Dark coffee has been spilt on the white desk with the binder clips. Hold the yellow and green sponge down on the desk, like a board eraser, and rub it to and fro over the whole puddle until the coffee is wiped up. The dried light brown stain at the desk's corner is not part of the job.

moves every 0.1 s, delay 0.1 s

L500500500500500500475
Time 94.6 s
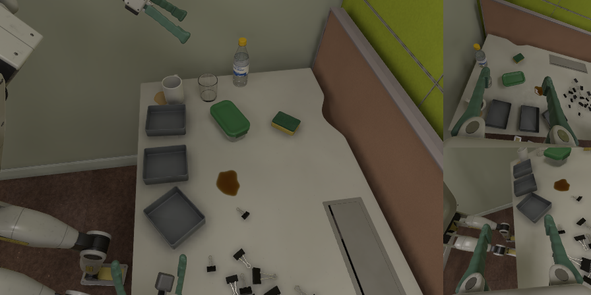C553 R460664295474557578596523515124e428623182 L474615442576565504514489402124e349550469

L505505501501501501500
L513512501501503502500
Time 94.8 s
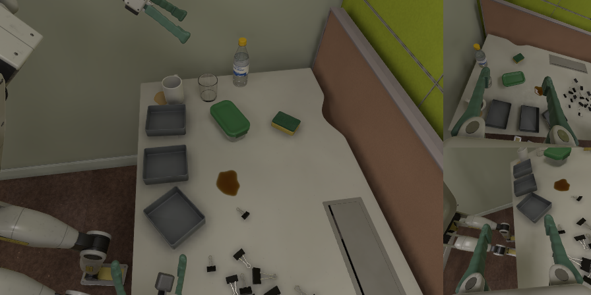C553 R460664295474557578596523515124e428623182 L475615442575566504514490401118e350550470

L523520502502505503500
L532528504503507504500
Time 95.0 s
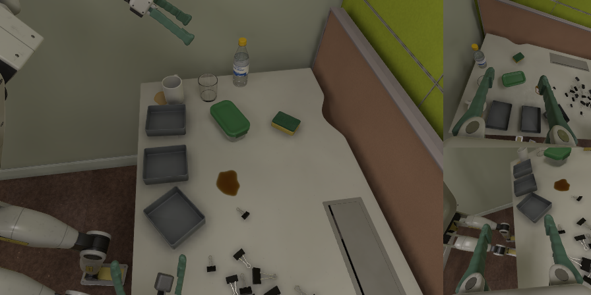C553 R460664295474558578596523515124e428623182 L480619443574567502510491401099e356552472

L537533504503508505500
L538535504503508505500
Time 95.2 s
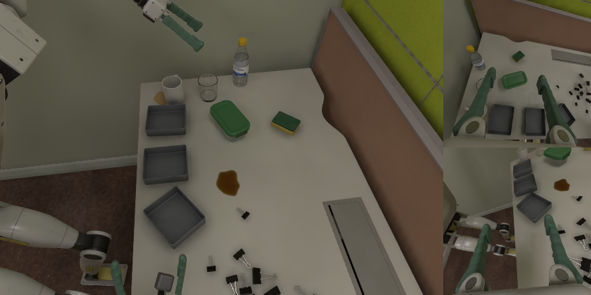C553 R460664295474558577596523515124e428623182 L488627443571570499504494400099e367555476

L535532503503508504500
L530527502502507503500e536527510
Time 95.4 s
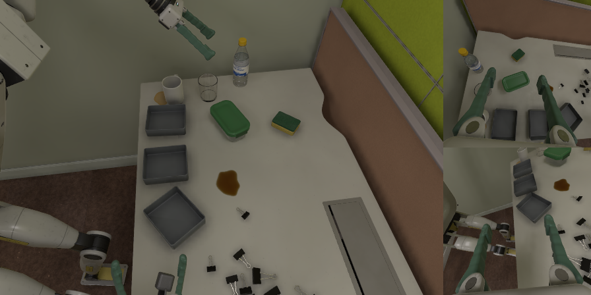C553 R460664295474558577596523515124e428623182 L496634444568573496499496400099e376560478

L526523502502506503500e531526508
L524522502502506502500e527519504
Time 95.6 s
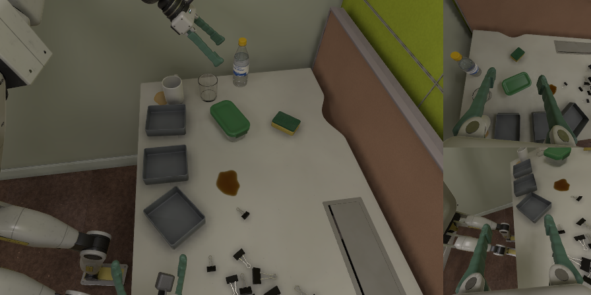C553 R460664295474558577596523515124e428623182 L501639445566575494494498400099e384566480

L522521501502506502500e524515502
L521519501501505502500e523512500
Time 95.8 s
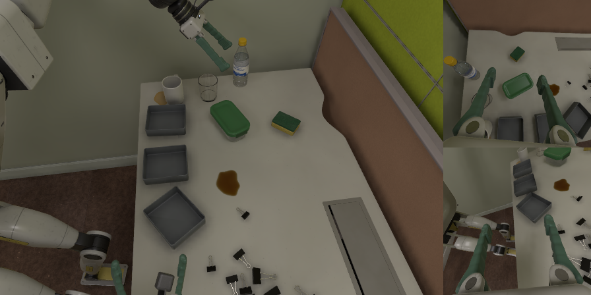C553 R460664295474558577596523515124e428623182 L506644445565576492489499401099e389569480

L521518502501505502500e523502496
L521519502501505502500
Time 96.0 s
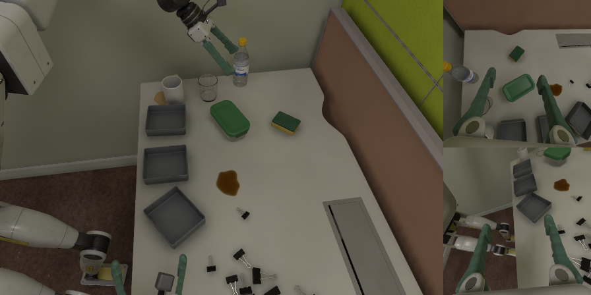C553 R460664295474558577596523515124e428623182 L511648445563577490486499401099e394570479

L522521501501505501500
L523522501501506501500
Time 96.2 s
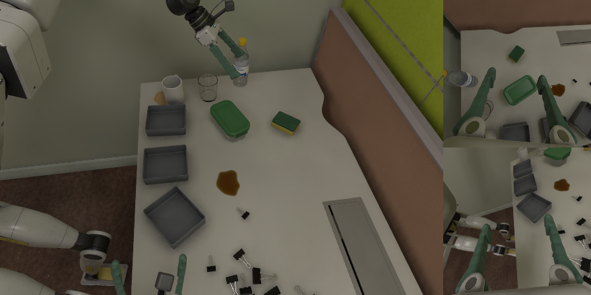C553 R460664295474558577596523515124e428623182 L516653445561578489482500402099e400568477

L524523501501507502500
L526525501502507502500
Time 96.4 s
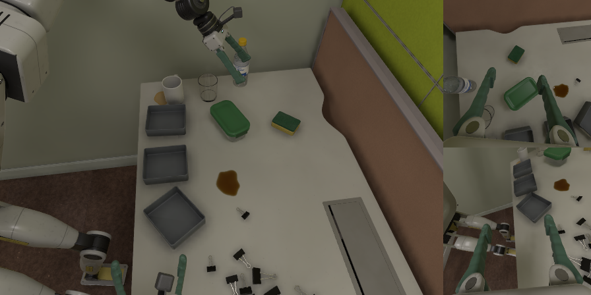C553 R460664295474558577596523515124e428623182 L521658446559580486477500403099e407567474

L528527500502507502500
L529529500501508502500
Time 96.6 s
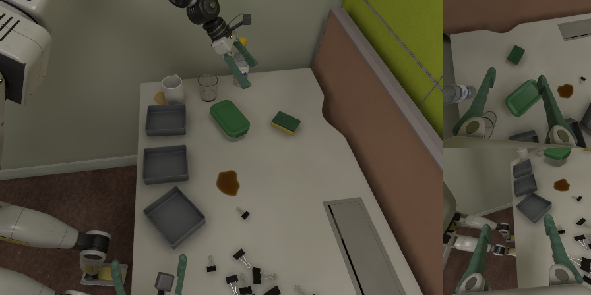C553 R460664295474558577596523515124e428623182 L527664446556581484471501404099e416567470

L531531500501509502500
L532534501501509502500
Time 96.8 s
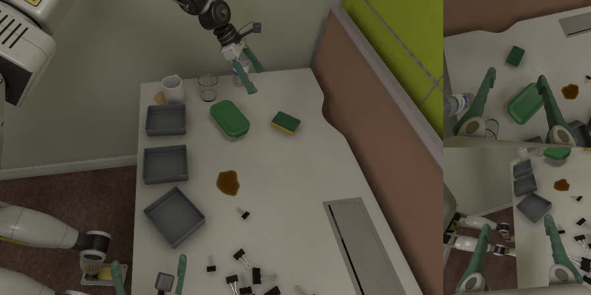C553 R460664295474558577596523515124e428623182 L534671446554582481465501406099e425569465

L533535499501509502500
L532536498501509502500
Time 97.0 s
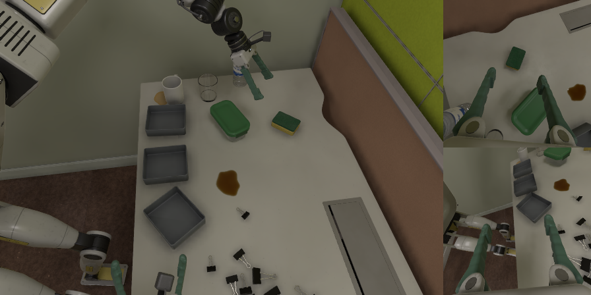C553 R460664295474558577596523515124e428623182 L541678445550584478458501409099e435574459

L531536497501509502500
L529535496500509502500
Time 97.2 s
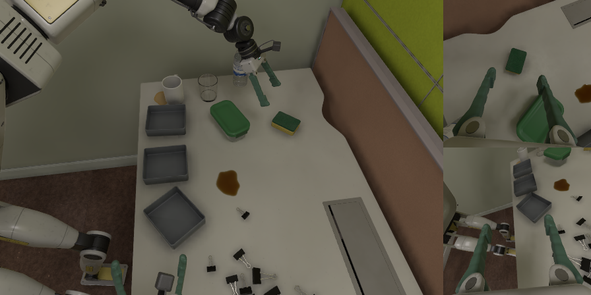C553 R460664295474558577596523515124e428623182 L547687445547585475452501412099e444582453

L524531495500508501500
L519526495501506500500
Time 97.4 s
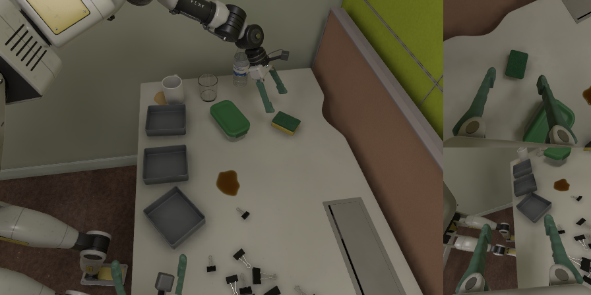C553 R460664295474558577596523515124e428623182 L553694443543586472446499416099e450591447

L513519495501504500500
L508513496500503500500
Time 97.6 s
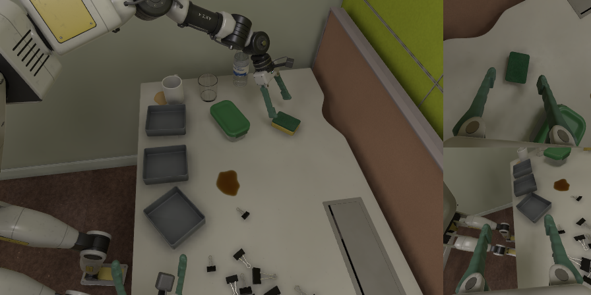C553 R460664295474558577596523515124e428623182 L556698442542586471443500418099e453598443

L504506498
hold
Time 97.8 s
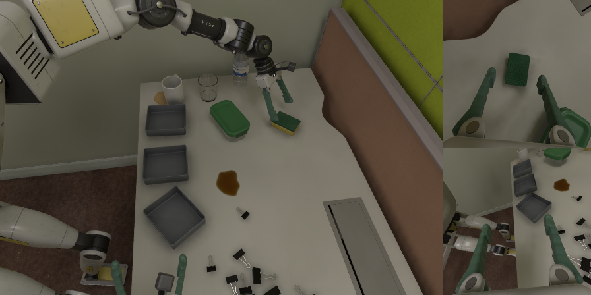C553 R460664295474558578596523515124e428623182 L556700442541586470442499419099e454601441

L501499500
hold
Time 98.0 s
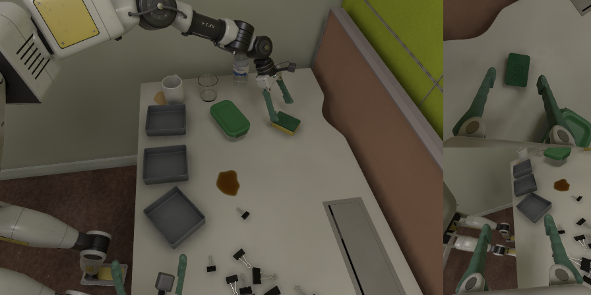C553 R460664295474558578596523515124e428623182 L557700442542586470442500418099e454601442

L501502499
L504508495500496500500
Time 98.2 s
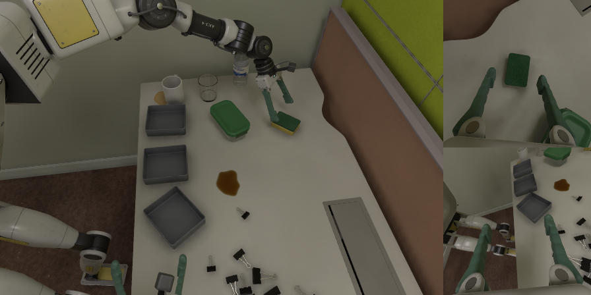C553 R460664295474557578596523515124e428623182 L557700441542586470442500418099e454601441

L507514491500492500500
L511521489500492500500
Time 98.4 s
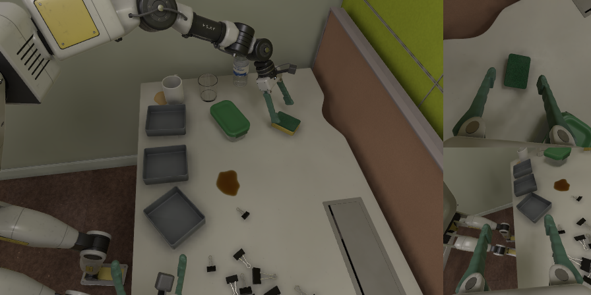C553 R460664295474558578596523515124e428623182 L558703440543586472447500415099e455602440

L513525492500493500500
L511522494
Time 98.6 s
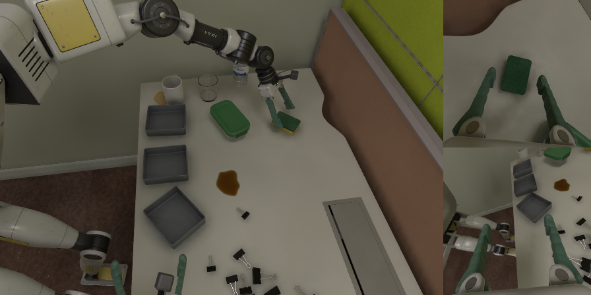C553 R460664295474558578596523515124e428623182 L561708438545586474451499413099e457608436

L508515496
hold
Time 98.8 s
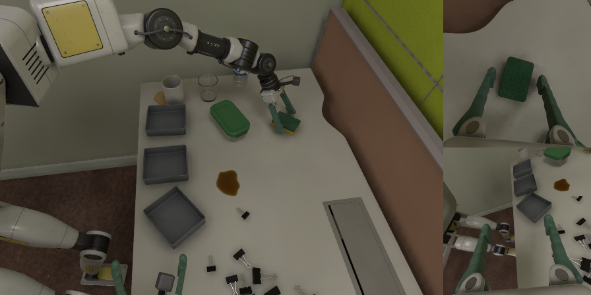C553 R460664295474558578596523515124e428623182 L563712437545586475452499412099e458614433

hold
hold
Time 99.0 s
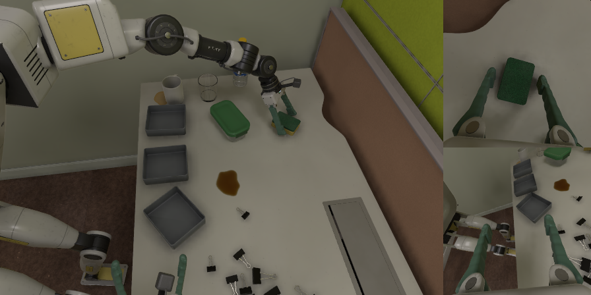C553 R460664295474558578596523515124e428623182 L563712436545586475452499412099e458614432

L500501500
hold
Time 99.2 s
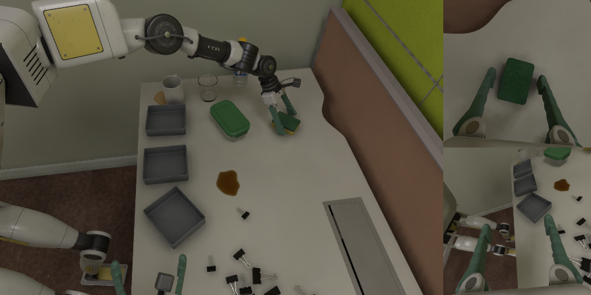C553 R460664295474558578596523515124e428623182 L563712437545586475452500412099e458614432

hold
L500500500500500500460
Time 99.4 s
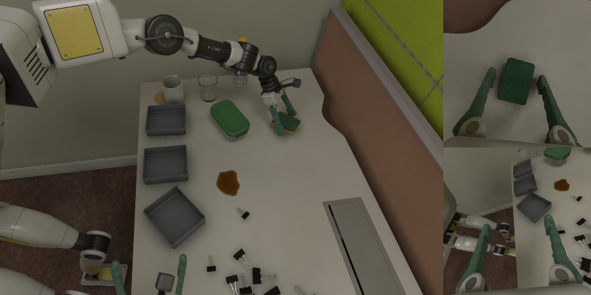C553 R460664295474557578596523515124e428623182 L563713436545586475452500412099e458614432

L500500500500500500460
L500500500500500500460
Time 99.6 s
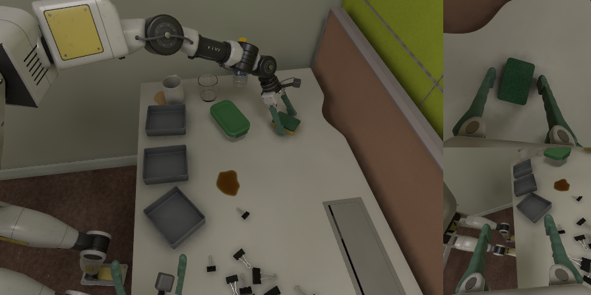C553 R460664295474557578596523515124e428623182 L563712437545586475452500412099e458615432

hold
L500500500500500500460
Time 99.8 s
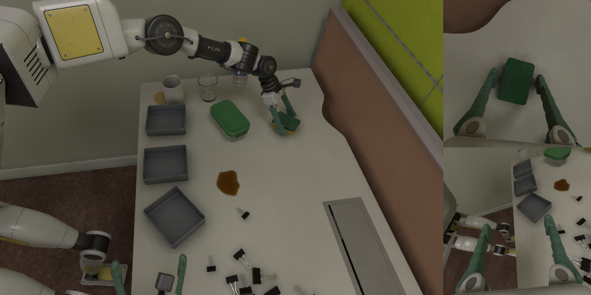C553 R460664295474557578596523515124e428623182 L563712436545586475452500412076e458614432

L500500500500500500472
hold
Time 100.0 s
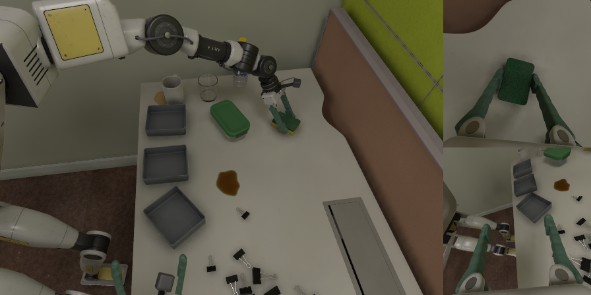C553 R460664295474557578596523515124e428623182 L563712437545586475452500412055e458614432

hold
hold
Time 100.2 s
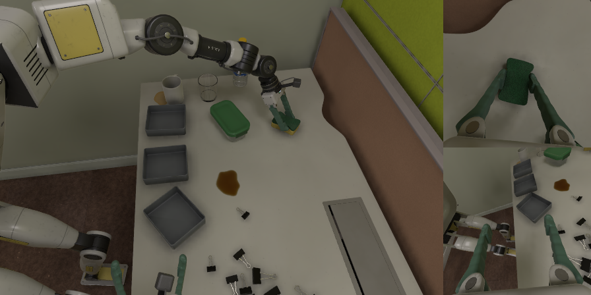C553 R460664295474557578596523515124e428623182 L563712436545586475452500412049e458614432

hold
L499498498
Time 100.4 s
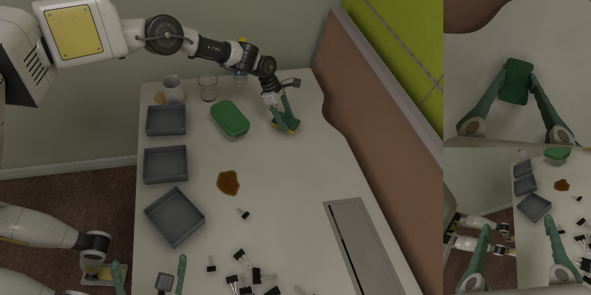C553 R460664295474557578596523515124e428623182 L563712436545586475452500412049e458614432

L496492492
L492485485
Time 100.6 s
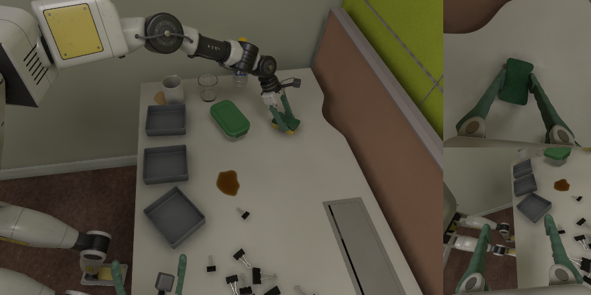C553 R460664295474557578596523515124e428623182 L562711435545586475452499412049e458611434

L485482479e494461518
L480483474e490464520
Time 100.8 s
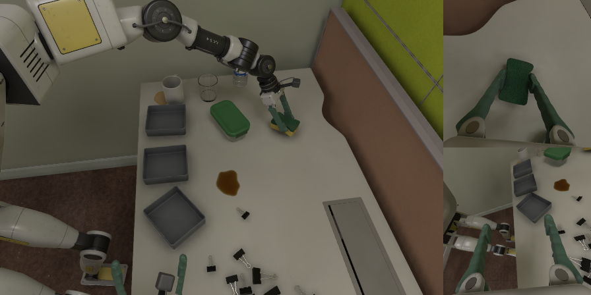C553 R460664295474557578596523515124e428623182 L559707431545586475452500412049e456602438

L475486469500501500500e487470521
L469488464500502500500e485475522
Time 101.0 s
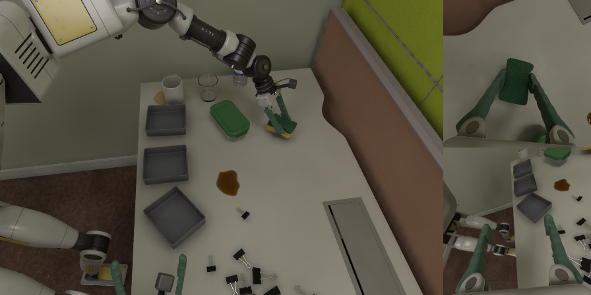C553 R460664295474557578596523515124e428623182 L554704424546585475452500412049e453595442

L464491461500503501500e485479519
L462494460500503501500
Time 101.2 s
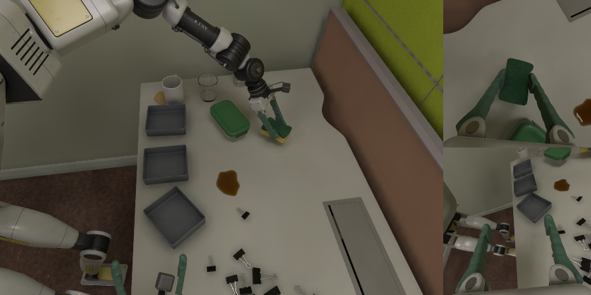C553 R460664295474557578596523515124e428623182 L546702416545585475451501413049e450590447

L461497460500503501500
L459501461499503501500
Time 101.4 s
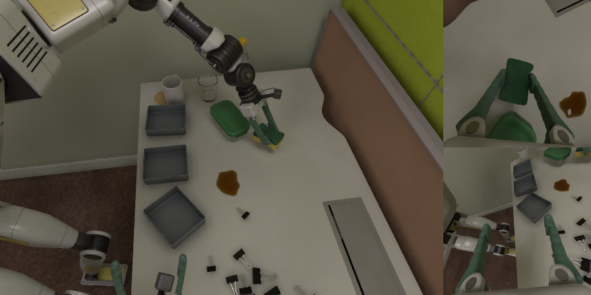C553 R460664295474557578596523515124e428623182 L538701407545586474449501414049e448587449

L459504463499502501500
L459508465500502501500
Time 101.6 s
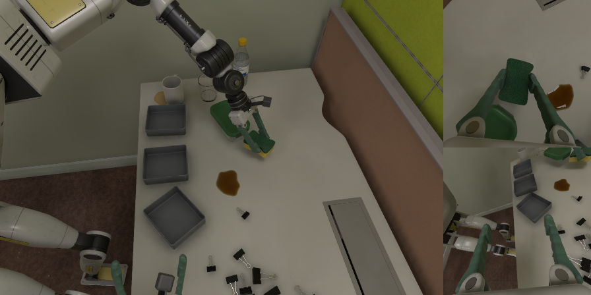C553 R460664295474557578596523515124e428623182 L529702399544586473448500415049e446585451

L462510469500502501500
L467512476
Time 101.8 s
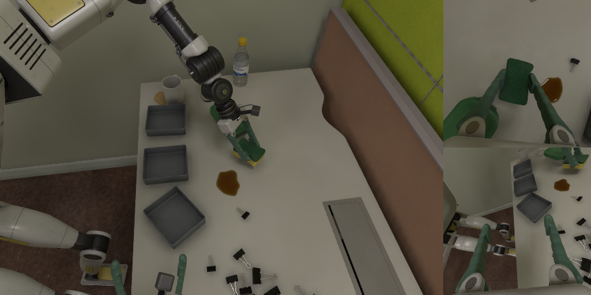C553 R460664295474557578596523515124e428623182 L520704393544586473447501415049e446585451

L475512484499501500500
L482512490
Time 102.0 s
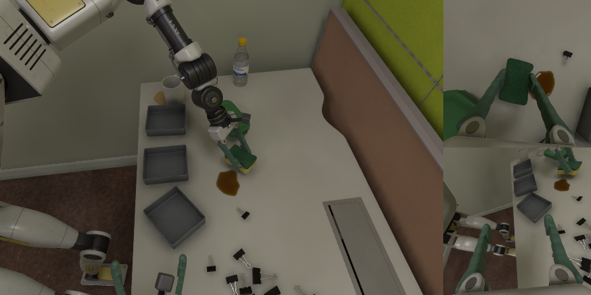C553 R460664295474557578596523515124e428623182 L514706389544586473446501416049e446586451

L489509495e499508503
hold
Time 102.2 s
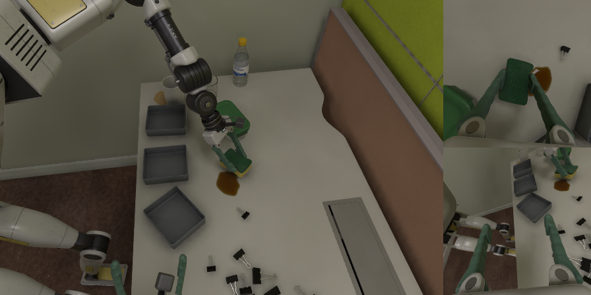C553 R460664295474558578596523515124e428623182 L512709388544585472446500416049e446587452

hold
hold
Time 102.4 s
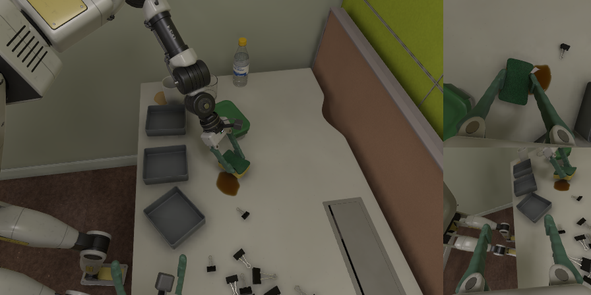C553 R460664295474558578596523515124e428623182 L512709388544585472446500416049e445588452

L500500500
L500503500
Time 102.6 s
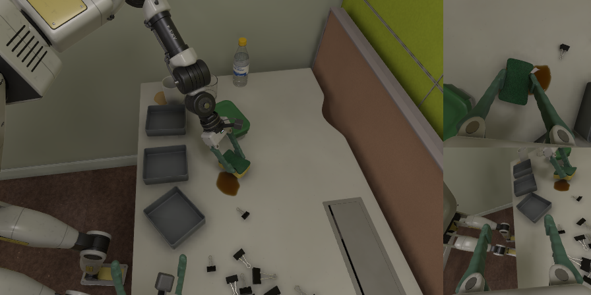C553 R460664295474558578596523515124e428623182 L512709388544585472446500416049e445588452

L500510500
L498513497
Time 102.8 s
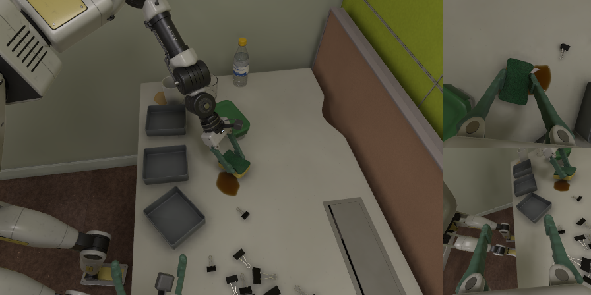C553 R460664295474558578596523515124e428623182 L512710387544586472446500416049e446589452

L494510490
L488505481
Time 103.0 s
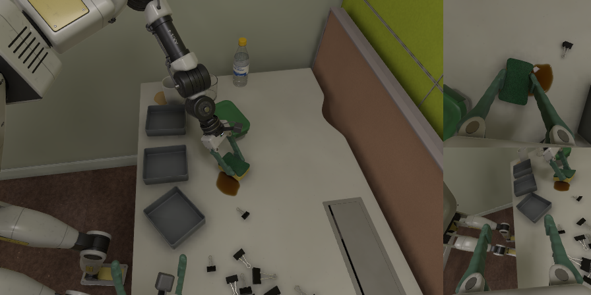C553 R460664295474558578596523515124e428623182 L511713386544585472446500416049e447590451

L481503470
L476502463
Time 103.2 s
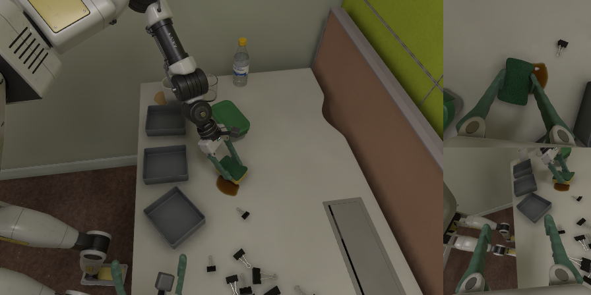C553 R460664295474558578596523515124e428623182 L507713380544585472446500416049e449590448

L475502460
L477502464e514504480
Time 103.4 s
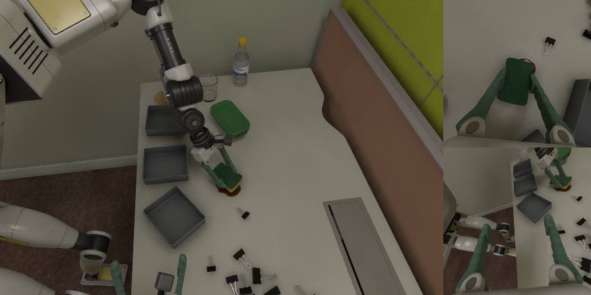C553 R460664295474558578596523515124e428623182 L502713372544585472446500416049e452591444

L483501473e510504486
L492501486
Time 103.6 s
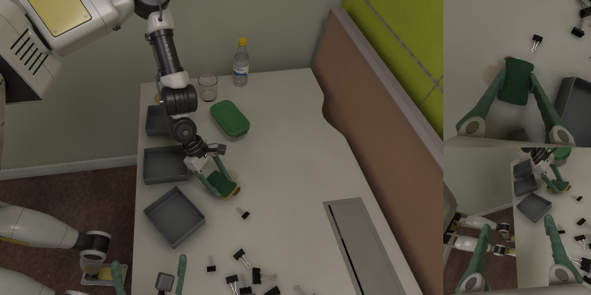C553 R460664295474557578596523515124e428623182 L498713366544585472446500416049e454591441

L503501501
L512501515
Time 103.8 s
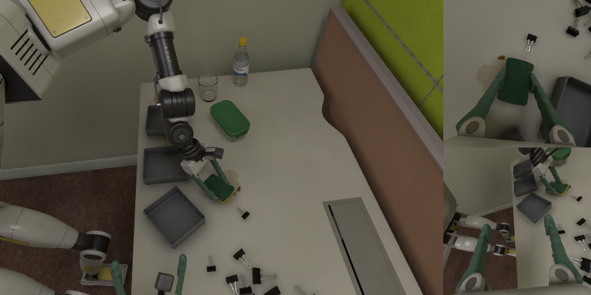C553 R460664295474557578596523515124e428623182 L498713365544585472446500416049e455591440

L521501528
L526502537
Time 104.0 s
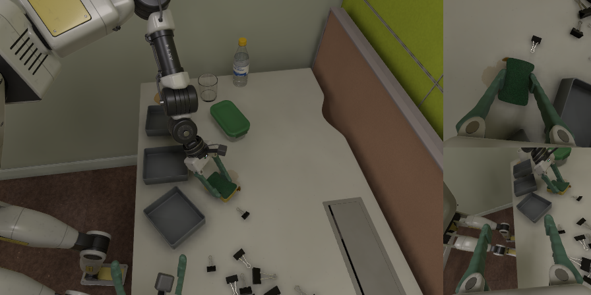C553 R460664295474557578596523515124e428623182 L502713370544586472446500416049e453591443

L528501539
L525501535
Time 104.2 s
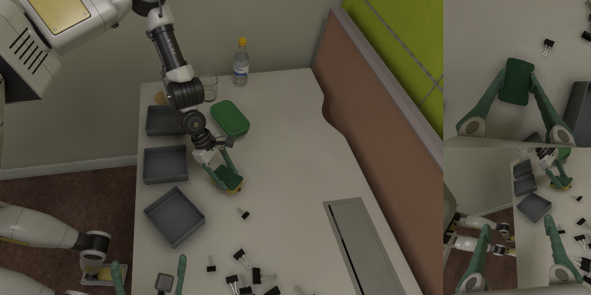C553 R460664295474557578596523515124e428623182 L508713378543585472446500416049e450590447

L519501526
L511501513
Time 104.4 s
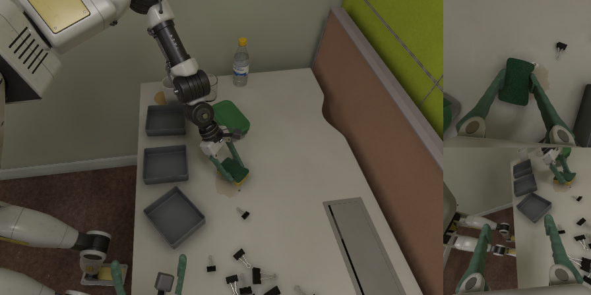C553 R460664295474557578596523515124e428623182 L512713384543585472446500416049e449590448

L502501498
L493501483e506503492
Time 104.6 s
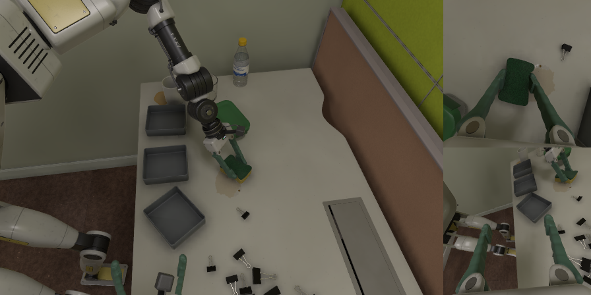C553 R460664295474558578596523515124e428623182 L513713384544585472446500416049e449590448

L484501469e510502487
L479501461e513503482
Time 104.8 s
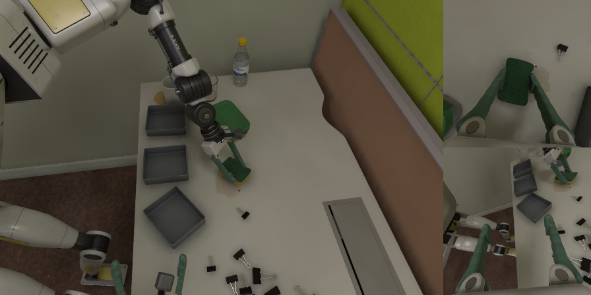C553 R460664295474558578596523515124e428623182 L510713378544585472446500416049e451591446

L477501458e515503478
L479501463e514502479
